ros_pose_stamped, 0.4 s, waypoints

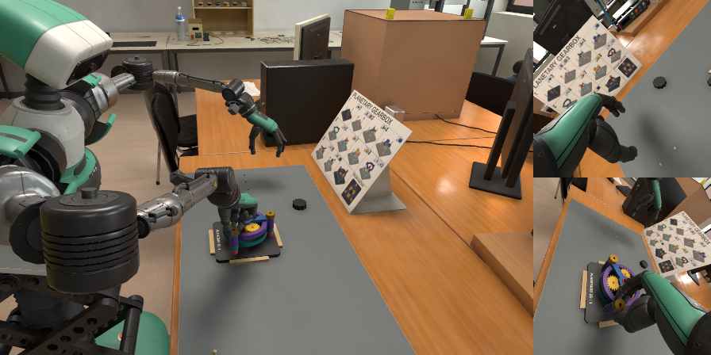R 455 -59 827, -1 -1 -100, 51 86 -1, 17, tips 16 32 123, 23 63 124, 6 63 124, -10 41 61, -21 39 56. L 596 296 861, 0 0 -100, -96 28 0, 67, tips 15 -6 124, 24 -88 125, 6 -87 125, -10 -40 66, -21 -39 60. Base. Camera 401 -784 1377, 16 86 -49, 98 -17 2
right_pose: {position: {x: 0.4550, y: -0.0590, z: 0.8267}, orientation: {x: -0.266, y: -0.964, z: 0.005, w: 0.001}}
right_gripper: {position: 0.0166}
right_thumb: {thumb_x: 0.0161, thumb_y: 0.0316, thumb_z: 0.1231}
right_index: {index_x: 0.0232, index_y: 0.0635, index_z: 0.1244}
right_middle: {middle_x: 0.0057, middle_y: 0.0629, middle_z: 0.1240}
right_ring: {ring_x: -0.0102, ring_y: 0.0407, ring_z: 0.0613}
right_little: {little_x: -0.0210, little_y: 0.0393, little_z: 0.0559}
left_pose: {position: {x: 0.5960, y: 0.2965, z: 0.8612}, orientation: {x: -0.600, y: 0.800, z: -0.001, w: 0.001}}
left_gripper: {position: 0.0666}
left_thumb: {thumb_x: 0.0150, thumb_y: -0.0059, thumb_z: 0.1243}
left_index: {index_x: 0.0238, index_y: -0.0876, index_z: 0.1253}
left_middle: {middle_x: 0.0060, middle_y: -0.0875, middle_z: 0.1252}
left_ring: {ring_x: -0.0096, ring_y: -0.0401, ring_z: 0.0659}
left_little: {little_x: -0.0213, little_y: -0.0394, little_z: 0.0595}
base: {forward: 0.0000, left: 0.0000, turn_left: 0.000}

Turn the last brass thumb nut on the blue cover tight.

right_pose: {position: {x: 0.4563, y: -0.0577, z: 0.8273}, orientation: {x: 0.070, y: -0.998, z: 0.002, w: 0.001}}
right_gripper: {position: 0.0033}
right_thumb: {thumb_x: 0.0139, thumb_y: 0.0337, thumb_z: 0.1225}
right_index: {index_x: 0.0234, index_y: 0.0619, index_z: 0.1247}
right_middle: {middle_x: 0.0060, middle_y: 0.0622, middle_z: 0.1246}
right_ring: {ring_x: -0.0102, ring_y: 0.0413, ring_z: 0.0582}
right_little: {little_x: -0.0212, little_y: 0.0404, little_z: 0.0528}
left_pose: {position: {x: 0.5961, y: 0.2968, z: 0.8610}, orientation: {x: -0.600, y: 0.800, z: -0.002, w: 0.001}}
left_gripper: {position: 0.0664}
left_thumb: {thumb_x: 0.0148, thumb_y: -0.0058, thumb_z: 0.1243}
left_index: {index_x: 0.0238, index_y: -0.0874, index_z: 0.1253}
left_ring: {ring_x: -0.0096, ring_y: -0.0401, ring_z: 0.0660}
left_little: {little_x: -0.0212, little_y: -0.0395, little_z: 0.0596}
